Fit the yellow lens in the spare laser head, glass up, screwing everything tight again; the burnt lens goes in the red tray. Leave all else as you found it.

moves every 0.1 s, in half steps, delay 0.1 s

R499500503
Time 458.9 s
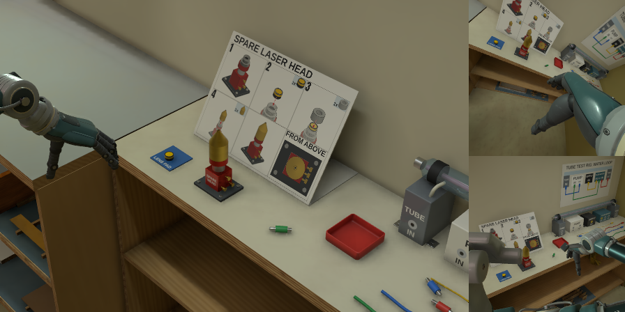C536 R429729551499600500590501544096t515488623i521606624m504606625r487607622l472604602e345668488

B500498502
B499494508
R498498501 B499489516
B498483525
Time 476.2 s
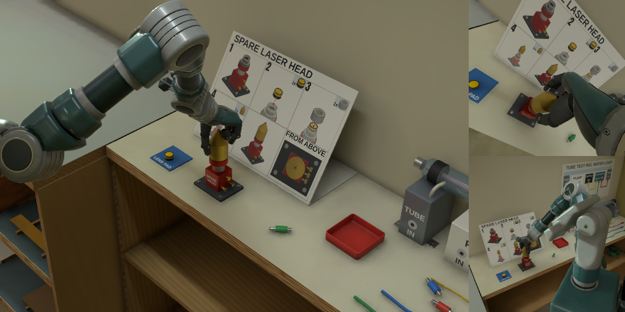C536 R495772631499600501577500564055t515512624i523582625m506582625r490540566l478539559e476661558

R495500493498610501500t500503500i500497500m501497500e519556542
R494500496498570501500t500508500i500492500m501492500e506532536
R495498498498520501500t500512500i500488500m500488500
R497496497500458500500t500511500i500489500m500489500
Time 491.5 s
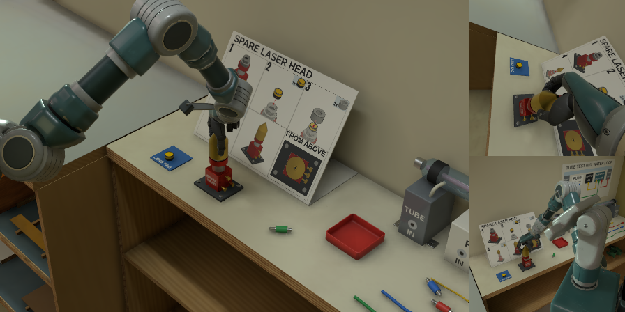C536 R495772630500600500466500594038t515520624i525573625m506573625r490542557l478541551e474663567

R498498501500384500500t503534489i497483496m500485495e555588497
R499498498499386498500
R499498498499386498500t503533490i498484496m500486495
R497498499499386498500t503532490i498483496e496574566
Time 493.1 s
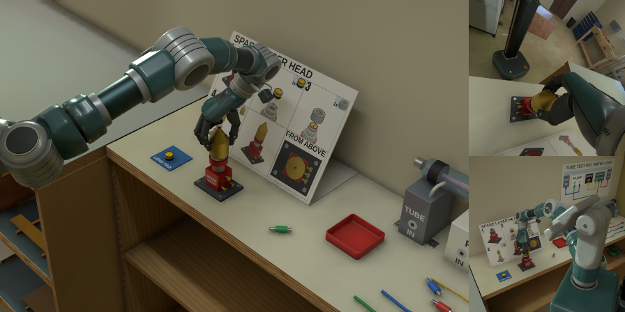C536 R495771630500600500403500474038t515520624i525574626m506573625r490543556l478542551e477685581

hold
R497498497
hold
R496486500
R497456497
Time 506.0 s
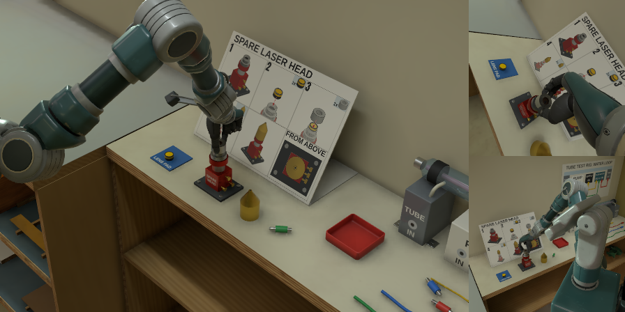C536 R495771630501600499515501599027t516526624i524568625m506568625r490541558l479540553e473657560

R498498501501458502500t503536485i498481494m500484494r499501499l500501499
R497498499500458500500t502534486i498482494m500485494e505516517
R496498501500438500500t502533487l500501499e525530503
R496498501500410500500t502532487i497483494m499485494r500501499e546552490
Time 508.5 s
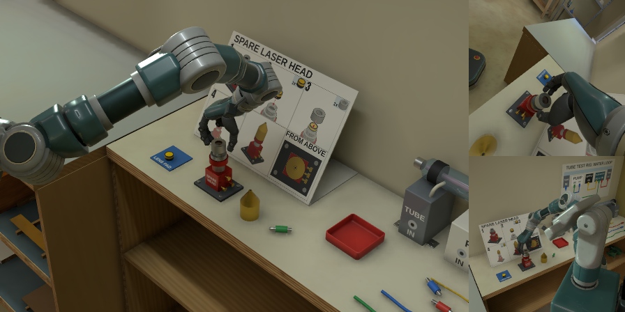C536 R495771630500600499422501562046t515517624i524578625m506577626r490540559l479539554e483674562

R495498498502616499500r500500502
R495498498500616500500r500500502l500500502
R497498497500616500500r500500502
R497498497500616500500r500500502l501500502
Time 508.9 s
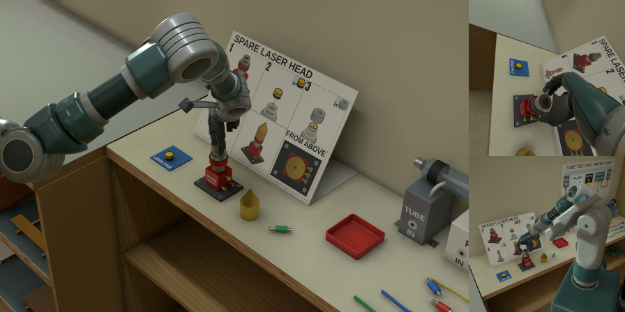C536 R495771630499600499493501600044t515517624i524577626m506577626r490540563l478539557e479663554

R497500499502616499500r500500502e467478541
R496500500502616499500r500500502l500500502e489504532
R497500497498616501500l500500501e519534520
R496502495498616501500e536558520
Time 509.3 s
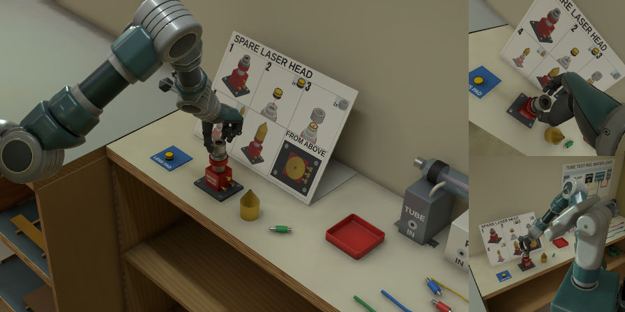C536 R495771631499600501570500572044t515517624i524576626m506577626r490540565l479539559e473658560

R496502495498608501500t500502500i500497500m500497500e536570526
R494500496498570501500t500508500i500491500m500491500e523550521
R495498498498518501500t500512500i500488500m500488500
R497498499500458500500t500511500i500494500m500493500
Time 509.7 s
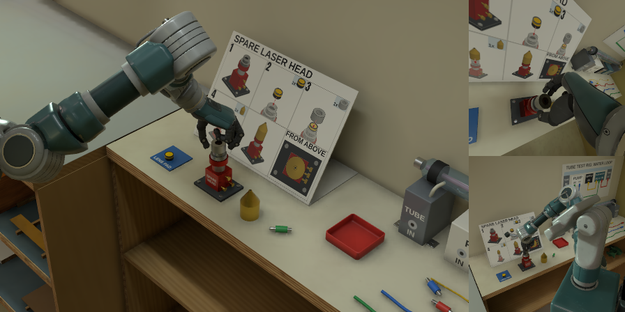C536 R495771630499600500600501509039t515519624i524573626m506574626r490540566l479539560e479669564

R497498499499412498500t500499500i500498499m500499499
R497498497499388498500t501513496i499492497m500493496r500500499l500500499
R497500499499388498500t502528490i498484495m500485494r500500497l501500497e524514415
R496498500502410499500t503538484i497478493m499481492
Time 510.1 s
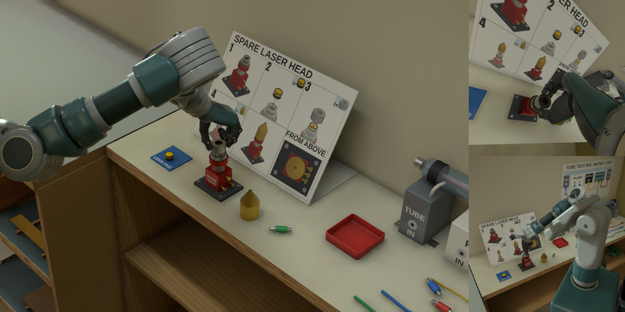C536 R495771630499600499583501556030t516524624i524569625m506569625r490540566l479539560e484671551

R496498500502432499500r500500497
R496498500500446500500t503537484i496477493m499481492r500500497l501500497e482468514
R496500500500450500500
R498500501500450500500r500500497
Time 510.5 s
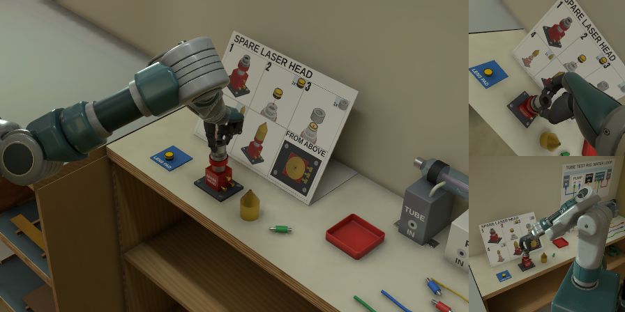C536 R495771630499600499542501591027t515526624i524569625m505568625r490540562l479539556e484668545

R498498501502450499500t504536485i498478493r500501497l500500498e410432631
R497498503501450497500t503534486m501482493l500500498e445476589
R497498499500450500500t503534487i498482494m501485495r500501497l500501498e488508539
R497498499500448500500t503530489i498484495m501487495e506518519
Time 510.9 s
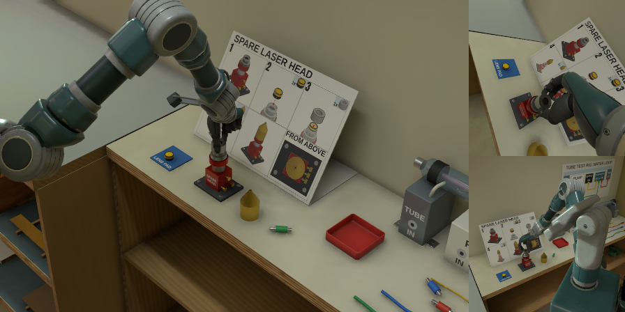C536 R495771630500600500503500600027t515525624i524567626m505566625r490541558l479539553e470657566

R496498501500428500500t502528490i497485495m500488495r499501498l500501499e527536504
R494498502500404500500t502526491i498486495l500501499e547558494
R496498500500390500500t502525492i498487496m500490496r500501499e556576490
R499498498499386498500t503527491m500490496r500502499l500501499e547584509
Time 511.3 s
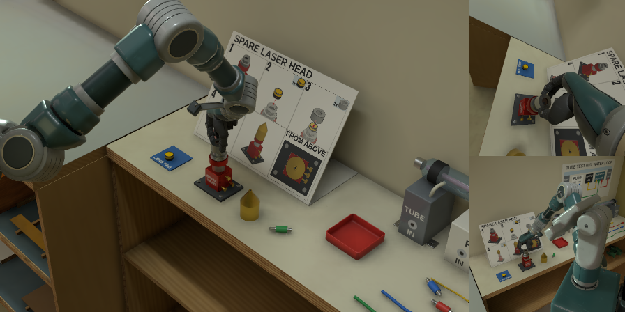C536 R495771630500600500457500590027t515524624i524567625m506566625r490542556l479540552e474663566

R499498498499386498500t503532489i497485495m500488495e527582536
R499498498499386498500t504535487i497482494m499485494l500501500e512580556
R499498498499386498500t504537485i497480493m499483493
R497498499500388500500t503532488i497482494m500485494
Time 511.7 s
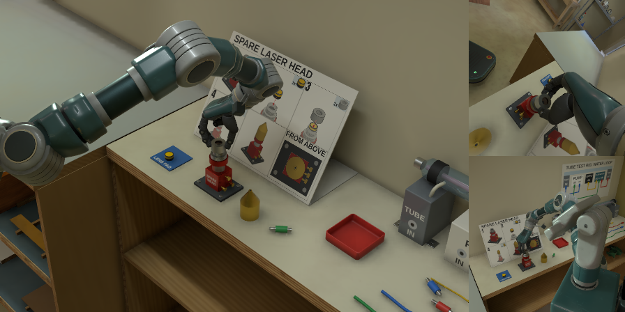C536 R495771631501600500404501529027t515525624i524568625m506567625r490543556l478541551e480678571

R497498499500422500500t501513497i498492498m501493498
R497498499500464500500t500499500i499500500m501500500e494526524
Rt500498500i500501500m500501500
R499500498500502500500t500498500i500501500m500502500
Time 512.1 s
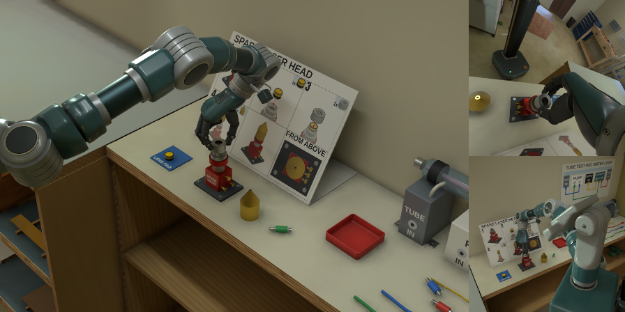C536 R495771631500600500404500474029t516524624i524569626m506568625r490543556l478542551e477685581

R499500498500538500500t500498500i500502500
R498500501502582499500t500496500i500504500m500503500l500499500
R497498499502610499500t500494500i500507499m500507499r500500503l501498503
R497496499502616499500m500507499r500498506l501497504
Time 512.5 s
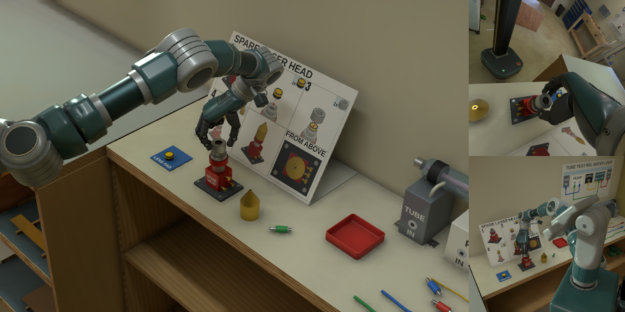C536 R495771630501600499400501500035t515521624i524572626m506571626r490543556l478542551e480683575

R496496500501618502500i500503500m500504500r500497507l501499505
R494496500503618501500t500499500r500499504e500446431
R494498500503618501500i500499500m500499500r500500502l500500502
R496496500502618499500r500500502l500500502
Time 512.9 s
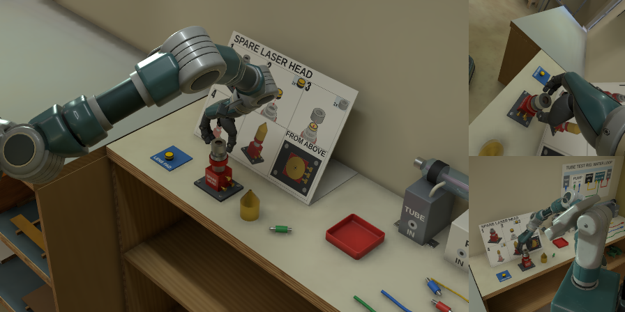C536 R495771630500600499432501573045t515517624i524577625m506577625r490541562l479539556e483672559

R497498497500618500500t500501500
R497498497500618500500r500500502l500500502
R497498497500620500500r500500502
R497498499502620499500e465474538
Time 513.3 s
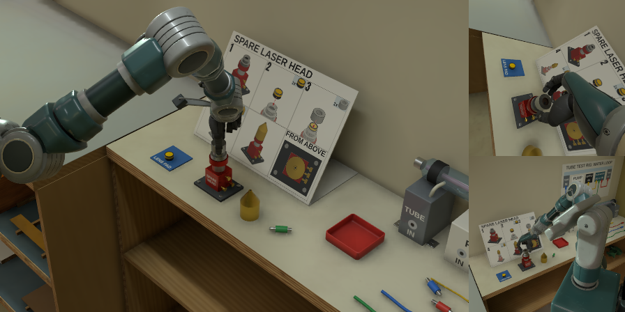C536 R495771630499600499509501600044t515517624i524576625m506577625r490541564l478539558e477661555

R497498499502618499500r500499501l501500501e487498531
R498500494500618500500e516528519
R497502493498618501500e535554518
R497502493498614501500t500501500i500499500m500499500e538572526
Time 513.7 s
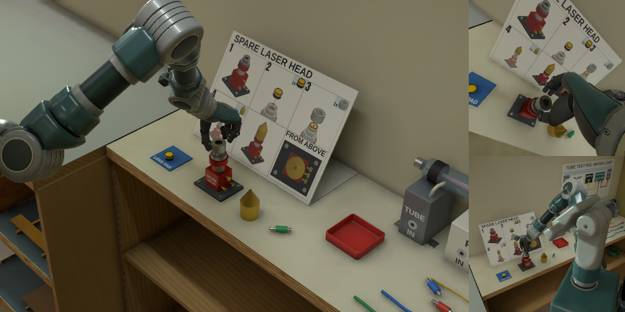C536 R495770631499600501580500560044t515517624i524576625m506577625r490540566l479539559e474659560

R495500493496580501500t500507500i500493500m500493500e526556522
R495500493498532501500t500511500i500489500m500488500
R496498495500470500500t500511500i500489500m500488500
R498498494499420498500t500504499i499499500m500499499
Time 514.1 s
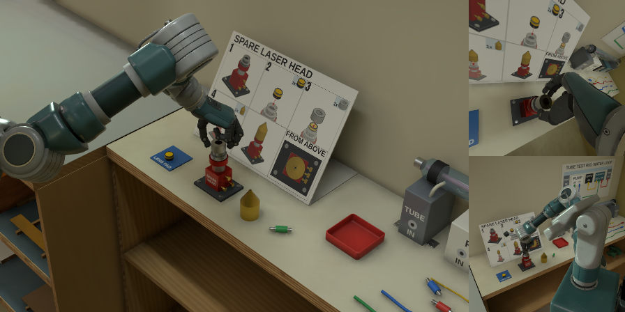C536 R495771630499600500600501509033t515523624i524570625m506571625r490540566l479539559e480669563

R498498494499392498500t501518495i498494498m500493496r500500497l500500498
R497498497499386498500t502533487i498487495m499487493e527516412
R497498499499408498500t503536485i498482494m499484493r500500497l501500497
R497498499500436500500t502537484i498479493m499481492r500500497l501501497
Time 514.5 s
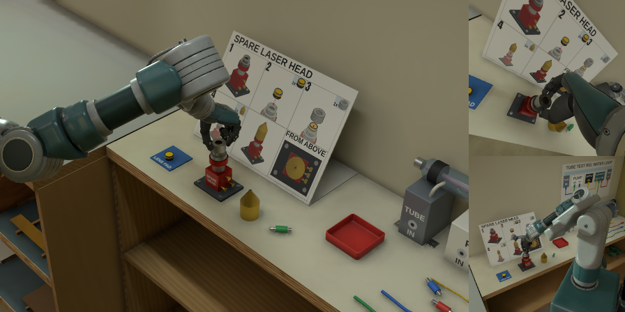C536 R495771630499600499573501569028t517526624i524569625m506569624r490540564l479539558e486672547

R498498501500452500500t502536485m500481493r500500497
R498498501502456499500r500500497l500500498e480468519
R497498499502456499500r500500497l500500498
R498498501502456499500e420422612
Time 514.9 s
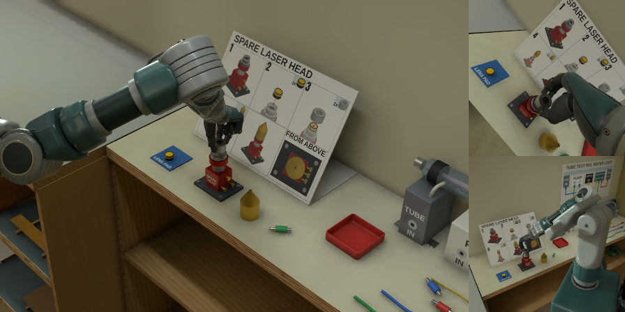C536 R495771630499600499539501592027t516526624i525568625m505568625r490540561l479540555e484668545

R499498503502454499500r500501497l500501498e413436627
R496496501499450498500e441474595
R496498501500448500500i497483494m500484493l500501498
R498498501500442500500t502536486i497483495m500485494r499501499e507520519
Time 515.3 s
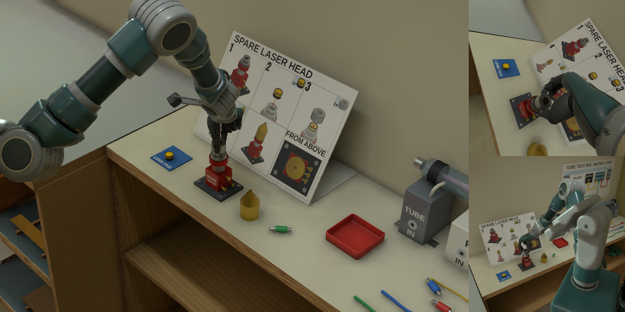C536 R495771630500600499507501600027t516525624i525567625m506567625r490541558l479541553e470656565

R496496501500422500500t502535486i497484495l500501499e532540500
R496498501500400500500t502534486r500501499e552562490
R496498501500388500500t502533487m500486494r500501499e560580489
R498498501500386500500i498485495r500502499e552588505
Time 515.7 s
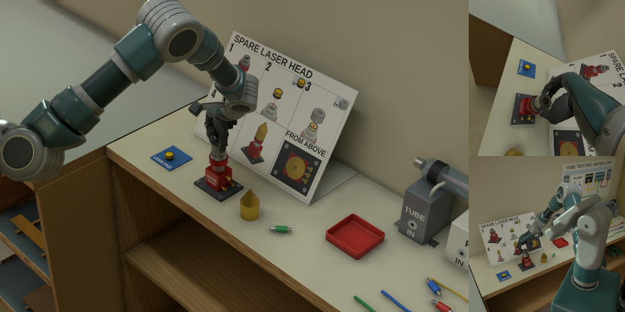C536 R495771630500600500453501588027t516525624i524567625m506567625r490542557l478542551e474663566

R500498500499386498500e530586533
R500498500499386498500t502532488m499487495
R497498499500384500500
R497498499500392500500e486562568
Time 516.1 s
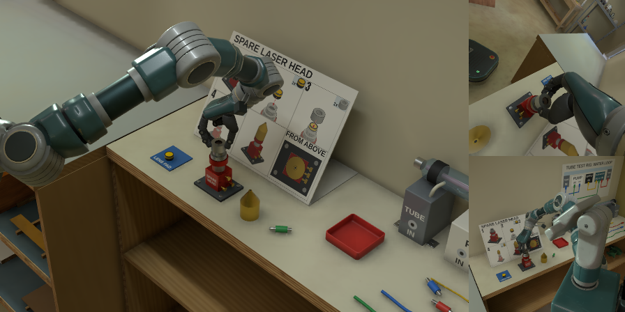C536 R495771630501600500403501525027t516526624i525568625m506568625r490543556l478542551e480678572

R497498499500432500500t501533487i497484495m500485494
R497498499500474500500
Rt502534487i497483495
hold
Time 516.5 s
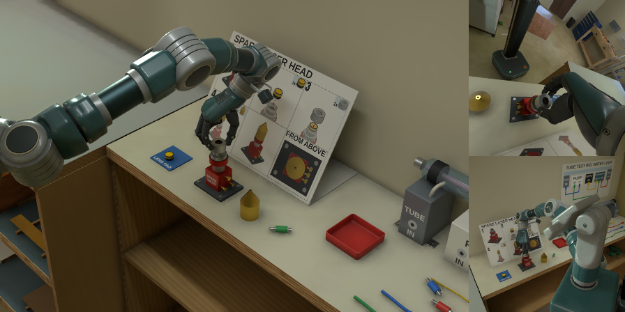C536 R495771630500600500403500474027t516526624i524568625m506568625r490543556l478542551e478685581

R497498499499498498500t502535486i497482494m500484493
R497498499499488498500
R497498499502480499500t501526491i498486496m500488495
R497498499502484499500t500509498i500495499m500496499
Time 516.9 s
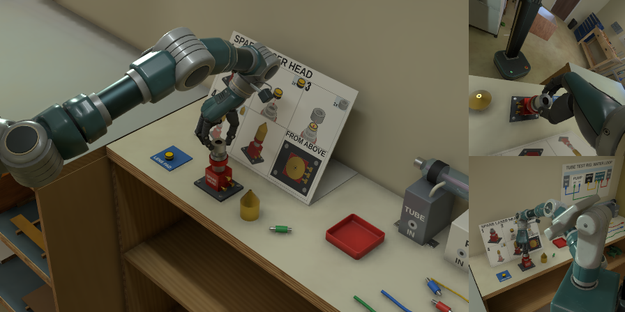C536 R495771630500600500404500471027t516526624i523568625m506568625r490543556l478542551e477686582

Rt500499500i501500500m500501500
R497498499500498500500t500499500i500501500
R499500498500506500500t500498500i500502500m500502500
R499500498500544500500t499498500i499502500m500502500
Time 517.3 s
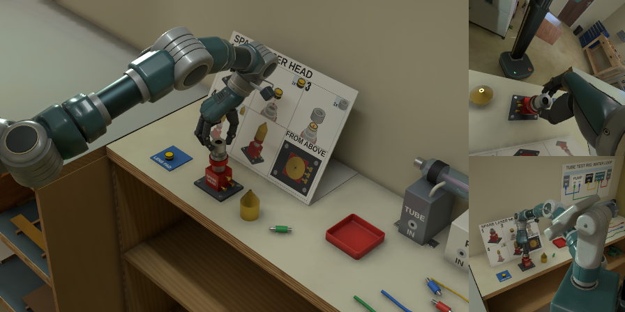C536 R495771631500600500407500464031t516524624i524570625m506570625r490543556l478542551e477686583

R499498496500586500500t499493500i499505500m500505500r500499501l500499501
R498496494500608500500i499508500m500506500r500500503l500500503e537470416
R496496495500614500500i500506500m500504500r500499505l500499504
R495496498501614502500i500501500r500497505l501497504
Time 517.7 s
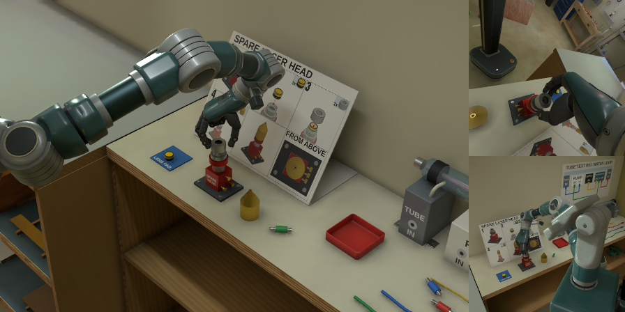C536 R495771631501600499401501513041t515519624i523576625m506574625r490543557l478541552e481682572

R496496500503614501500r500498505l501498505
R496498500502614499500r500500503
R495498498500614500500r500501503
R495498498500614500500r500500502l500500502
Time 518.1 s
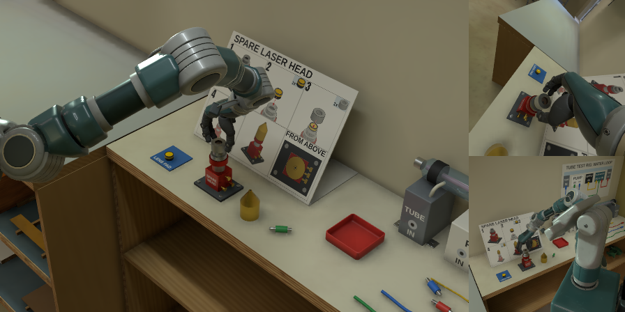C536 R495771631500600499442501581045t515517624i523577626m506576625r490541563l479539558e483671556

R497498497502614499500t500501500
R497498497502614499500r500499501
R497498497500614500500r500499501e457460543
R497500499500614500500e467478546
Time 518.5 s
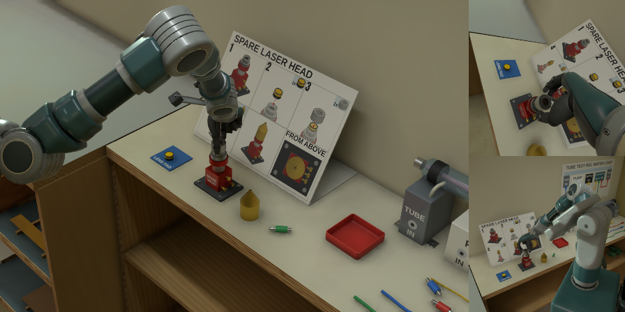C536 R495770630499600500520500598044t515517624i523577626m506576625r490541565l478539560e476660555

R497502497500614500500e495508530
R496502495500614500500e524538516
R495500493498606501500t500502500i500497500m500497500e536556516
R496500495496568501500t500508500i500491500m500492500e532550509
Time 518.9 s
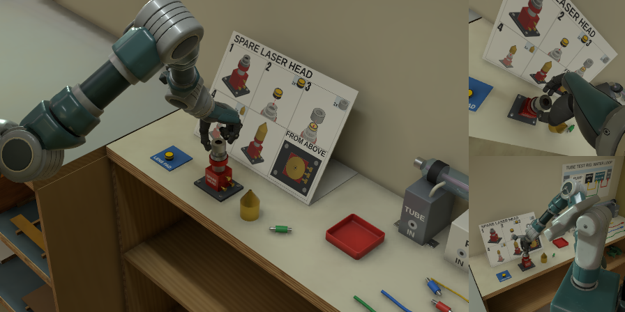C536 R495770631499600501585500552044t515517624i523577626m506576625r490540566l478539560e474660561

R497500497498518501500t500512500i500488500m500488500e528536489
R497498499499458498500t500511500i500492500m500493500e535530447
R497498497499414498500t501509498i500496499m500496498r500500499l500500499e535520421
R497498497500392500500t502524492i499489496m500489495r500500497l501500497e522506425
